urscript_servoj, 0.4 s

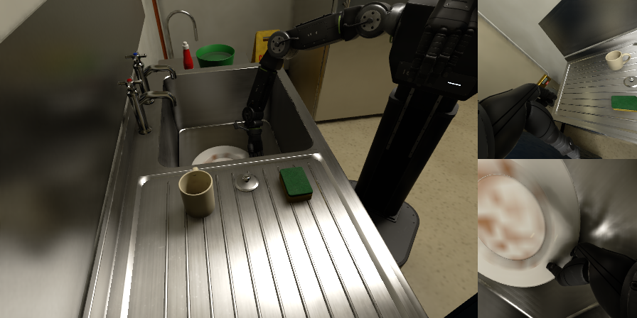R joints 15 70 -82 64 10 31 -141, 330 -467 33, 71 65 -27, -19 -20 -96, 0, tips 30 48 98, 18 52 105, 4 44 103, -10 44 100, -23 49 91. L joints 151 10 -120 90 116 -67 68, 491 -22 645, 0 0 -100, -100 0 0, 81, tips 13 10 103, 18 -89 104, 3 -90 105, -11 -90 102, -24 -88 86. Torso joints 723. Camera 1051 6 882, -57 -44 -69, -59 81 -3
servoj([0.2572, 1.2279, -1.4239, 1.1172, 0.1762, 0.5402, -2.4608]) # right
rq_move(255) # right
set_thumb([0.030, 0.048, 0.098]) # right
set_index([0.018, 0.052, 0.105]) # right
set_middle([0.004, 0.044, 0.103]) # right
set_ring([-0.010, 0.044, 0.100]) # right
set_little([-0.023, 0.049, 0.091]) # right
servoj([2.6361, 0.1687, -2.0886, 1.5636, 2.0257, -1.1714, 1.1924]) # left
rq_move(0) # left
set_thumb([0.013, 0.010, 0.103]) # left
set_index([0.018, -0.089, 0.104]) # left
set_middle([0.003, -0.090, 0.105]) # left
set_ring([-0.011, -0.090, 0.102]) # left
set_little([-0.024, -0.088, 0.086]) # left
set_torso([0.723])

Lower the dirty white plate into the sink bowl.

servoj([0.3527, 1.2165, -1.4799, 1.2156, 0.0676, 0.4278, -2.3555]) # right
set_thumb([0.024, 0.075, 0.074]) # right
set_index([0.017, 0.037, 0.100]) # right
set_middle([0.004, 0.042, 0.102]) # right
servoj([2.6347, 0.1679, -2.0887, 1.5614, 2.0259, -1.1715, 1.1912]) # left
